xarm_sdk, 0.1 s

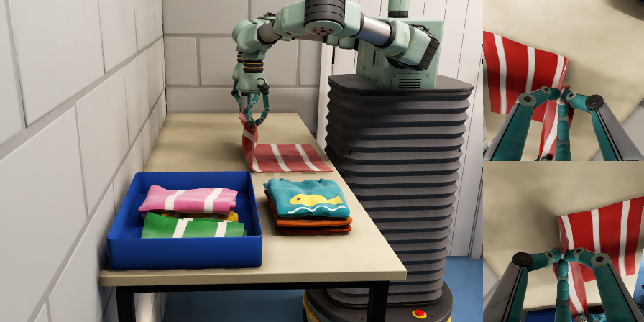R 506 -52 154, 0 0 -100, -72 70 0, 4, tips 0 -12 143, 8 4 142, -8 3 142. L 504 158 152, 0 0 -100, 70 72 0, 5, tips 0 4 146, 10 -8 145, -12 -8 144. Base. Camera 652 1603 506, -8 -95 -31, -100 8 1
right.set_servo_cartesian([506.4, -52.2, 154.0, 179.8, 0.1, -134.2])
right.set_gripper_position(23)
right.move_thumb(0.0, -11.8, 142.9)
right.move_index(8.1, 3.8, 141.5)
right.move_middle(-8.3, 3.4, 141.8)
left.set_servo_cartesian([504.5, 157.6, 152.1, 179.7, -0.1, 135.7])
left.set_gripper_position(31)
left.move_thumb(0.0, 4.3, 145.8)
left.move_index(9.9, -7.9, 145.4)
left.move_middle(-12.3, -8.2, 144.1)
base.move(0.0, 0.0, 0.0)

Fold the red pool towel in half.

right.set_servo_cartesian([475.1, -54.4, 153.8, 179.7, -0.1, -134.2])
right.set_gripper_position(150)
right.move_thumb(0.0, 12.9, 125.8)
right.move_index(-20.8, -12.0, 116.1)
right.move_middle(21.5, -12.2, 115.4)
left.set_servo_cartesian([473.1, 154.5, 152.9, 179.9, -0.2, 135.7])
left.set_gripper_position(228)
left.move_thumb(0.0, -26.3, 121.1)
left.move_index(-26.7, 15.9, 109.8)
left.move_middle(20.4, 12.4, 114.6)
base.move(0.0, 0.1, 0.0)
